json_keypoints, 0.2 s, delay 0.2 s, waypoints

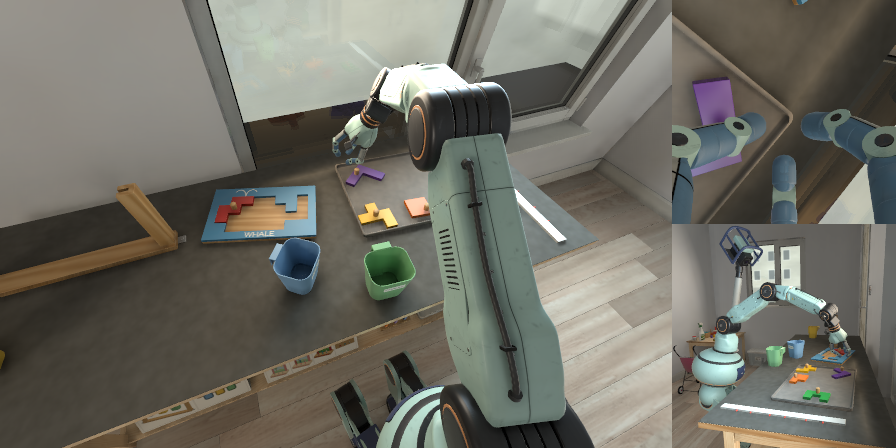R 663 -155 103, 35 26 -90, 93 3 37, 30, tips 0 -23 146, 20 11 146, -20 12 146. Base. Camera 50 177 636, 56 -27 -79, -44 -90 0
{"arm": {"points": [621.0, -187.0, 210.5, 639.7, -156.2, 93.4, 685.8, -154.6, 111.7], "thumb": [0.0, -23.0, 146.3], "index": [19.6, 11.1, 146.3], "middle": [-19.9, 11.6, 146.4]}, "base": [0.0, 0.0, 0.000]}

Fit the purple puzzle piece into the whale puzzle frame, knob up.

{"arm": {"points": [612.9, -226.0, 195.3, 629.1, -193.4, 78.3, 673.5, -184.5, 97.3], "thumb": [0.0, -22.4, 146.4], "index": [19.6, 10.9, 146.2], "middle": [-19.3, 11.5, 146.3]}, "base": [-0.4, -0.4, 0.000]}
